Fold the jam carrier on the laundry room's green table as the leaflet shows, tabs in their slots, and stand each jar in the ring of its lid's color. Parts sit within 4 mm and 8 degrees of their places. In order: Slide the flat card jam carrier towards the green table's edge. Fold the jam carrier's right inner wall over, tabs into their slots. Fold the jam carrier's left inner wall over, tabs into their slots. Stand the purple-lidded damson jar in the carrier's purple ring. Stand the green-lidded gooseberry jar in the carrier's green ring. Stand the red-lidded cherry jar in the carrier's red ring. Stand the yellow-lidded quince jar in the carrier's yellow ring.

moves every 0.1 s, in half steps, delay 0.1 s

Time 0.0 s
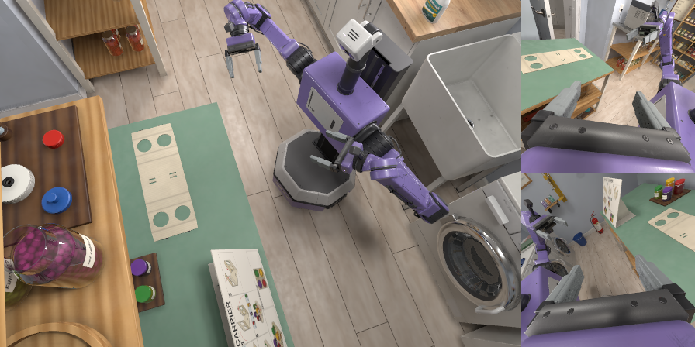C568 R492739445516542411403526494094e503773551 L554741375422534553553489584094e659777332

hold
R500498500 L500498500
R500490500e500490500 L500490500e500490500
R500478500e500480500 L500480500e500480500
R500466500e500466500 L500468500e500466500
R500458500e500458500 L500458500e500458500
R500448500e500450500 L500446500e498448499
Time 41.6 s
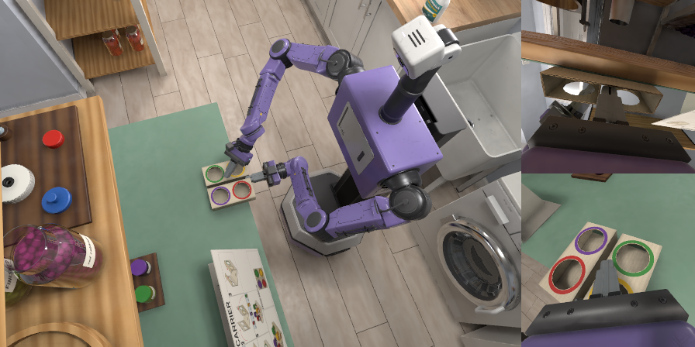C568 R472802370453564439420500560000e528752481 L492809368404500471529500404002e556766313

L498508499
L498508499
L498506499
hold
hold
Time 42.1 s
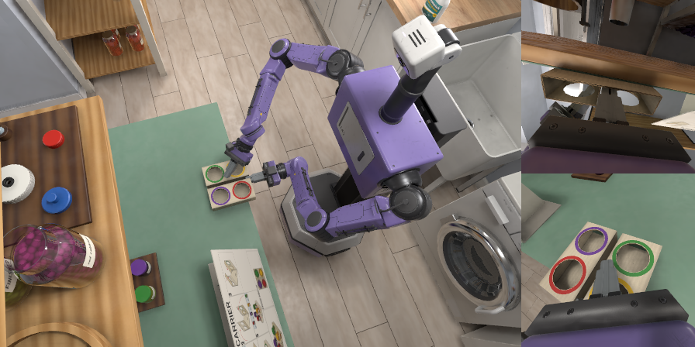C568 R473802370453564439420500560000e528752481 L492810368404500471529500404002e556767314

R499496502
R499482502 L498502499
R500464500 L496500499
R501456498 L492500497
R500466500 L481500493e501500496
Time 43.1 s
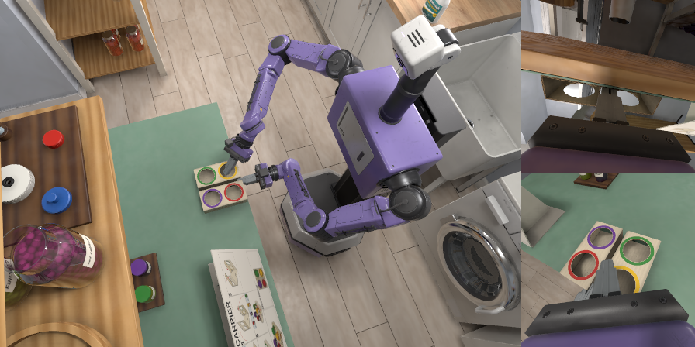C568 R473794370454564439420500560000e526748482 L481810365404499471529500404002e555766314

L460500488
L474500490
L485500495
hold
hold
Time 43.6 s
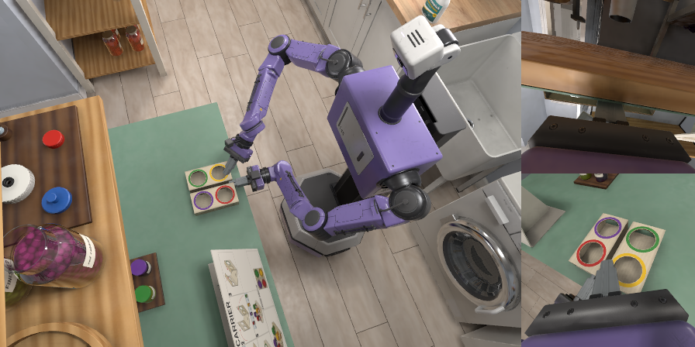C568 R473794370454564439420500560000e526748482 L475810363404500471529500404002e554764314

hold
L501500498500500500510
hold
L507500498
L516500504
R500500500 L533500510
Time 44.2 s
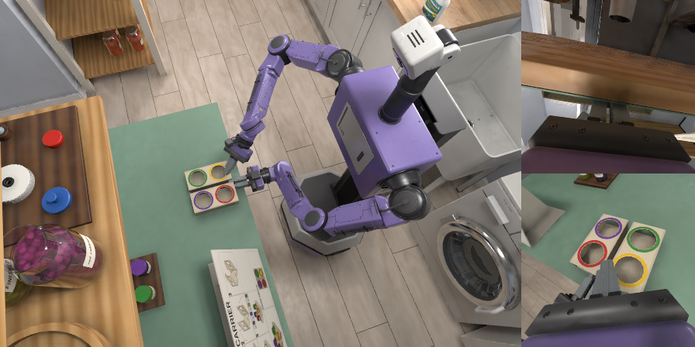C568 R472794370454564439420500560000e526748482 L476810363404500471529500404012e554764314

L544500514e508510495
L546500514
L540500512
L525500507
hold
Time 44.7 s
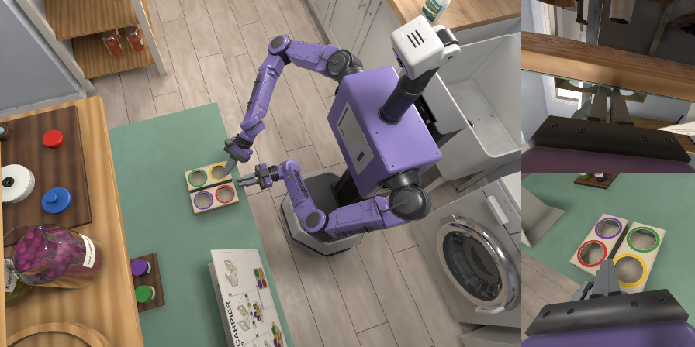C568 R472794370454564439420500560000e526748482 L485810366404500471529500404012e556766313

hold
hold
R497482508 L505490498513506511500
R492464521 L513480494526514522500
R478458554499502502500 L521470489539524533500
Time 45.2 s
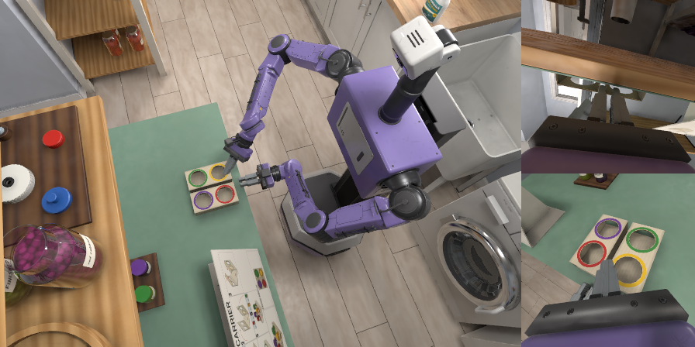C568 R472790372454564439420500560000e526746483 L487808365403495475524512404012e556766311

R464464587497506501510e535450557 L526466488548530537500
R456474610497506501500e545444563 L530464488555538537500
R453482617497506501533 L534464489557542536511
R453490619499506502500 L536464488557548529500
R451490618497508501522 L536464488558550523512
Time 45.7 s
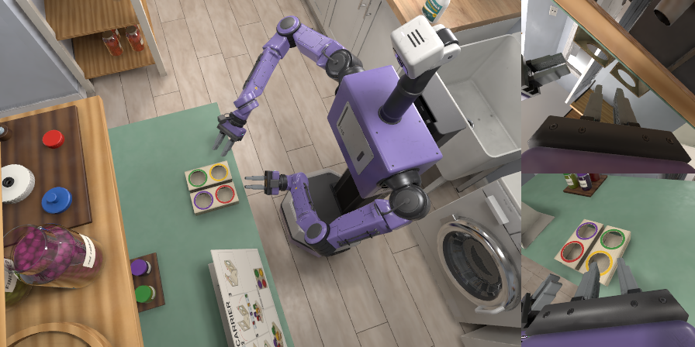C568 R463786395450563440423500564033e535734496 L493801363403477496491550414023e555762300

R451492618497508501500 L535464487556554516500e496464445
R452492615497506501504 L534466489554556509512
R459494600499506502500 L531466490551558501500
R468494578 L531466492548558496511
R480498548 L527466491545556489500
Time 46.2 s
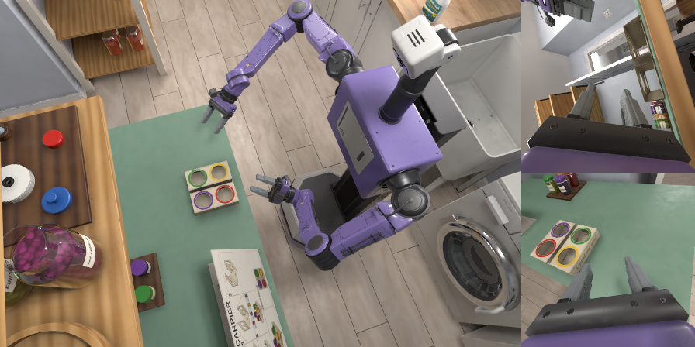C568 R453784420447562442426500567060e543724502 L501792360410467528457580458058e553751288

L525468490541556481512
R497500508 L520470490535554474500
L516472491533550467504
L510474489527544461500
L506478489525540454500
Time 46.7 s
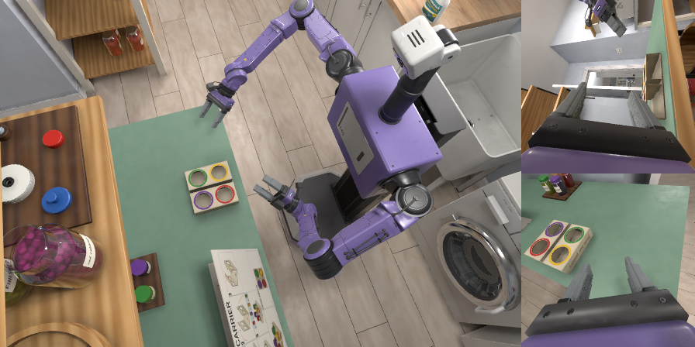C568 R452784422447562442426500567060e544723503 L505786358418475552467594494074e549731282

L498482487521532448500
L493488485519522443500
L488490481516512438500
L486492480517506436500
L481494476518496434500e512400515
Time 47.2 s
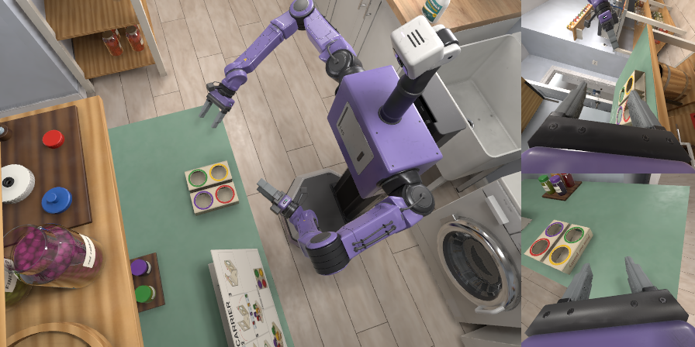C568 R452784421447562442426500567060e544723503 L504783354422502563512599511074e547706284

L479496475518488434500
L476494472518480432500
L476494472522472434500
L474492471526464433500
L475492474528458436500
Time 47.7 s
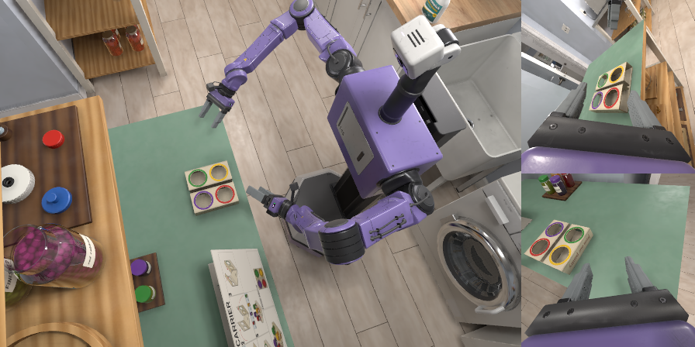C568 R452784421447562442426500567060e544723503 L498782348422533553555577532074e552687287

L473490475530452441500
L474490478532446448500
L474492478532442454500
L474492478530440460500
L471494479529438468500
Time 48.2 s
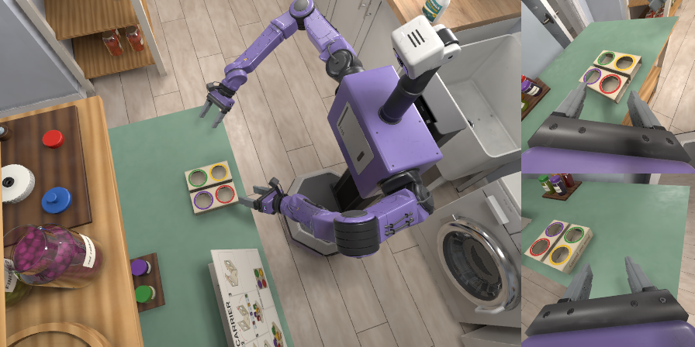C568 R452784421447562442426500567060e544723503 L492780343422555532557540571074e557677290

L471494479529434474500e498476546
L473494475526430480500e494480553
L475494474527428484500e492484552
L480496474525424490500
L484498473524422494500
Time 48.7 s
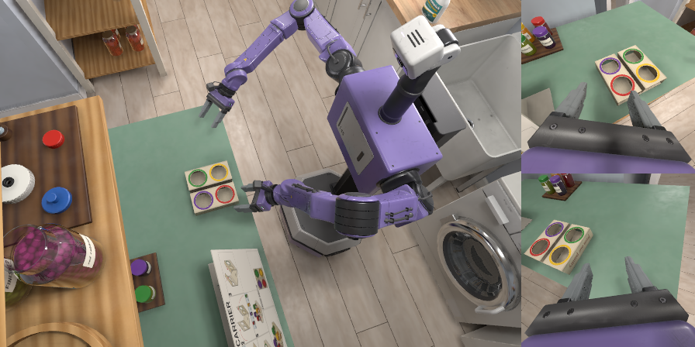C568 R452784422447562442426500567060e544723503 L486779337423563499509513599074e556673300

L493498472520422499500
L500498477518428502500
L507498481514438503500e485508535
L509500486511450504500e489506530
L508500490506470502500
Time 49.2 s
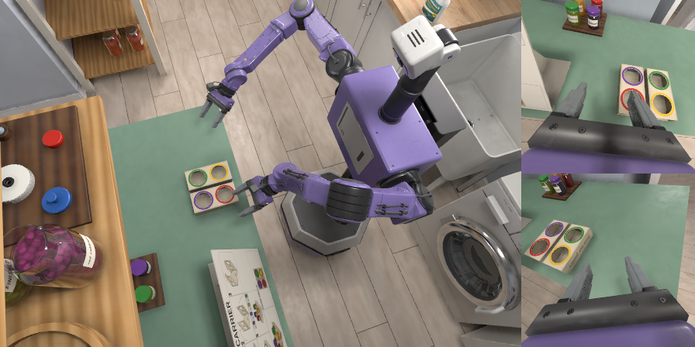C568 R452784421447562442426500567060e544723503 L486778333429565471463501593074e552675308

hold
hold
hold
B500500499
B501500494
